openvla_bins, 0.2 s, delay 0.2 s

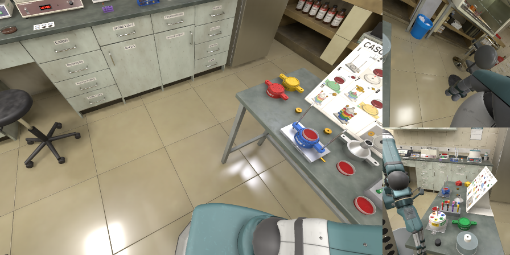R 759 427 310, 0 59 81, 95 26 -18, 96, tips 15 -9 124, 21 102 125, 4 103 125. Base. Head 12 54. Camera 1419, 0 -58 -81

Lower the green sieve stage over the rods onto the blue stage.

128 128 128 128 128 128 254 128 128 128 128 128 128 128 128 128 174 128 129 128 128
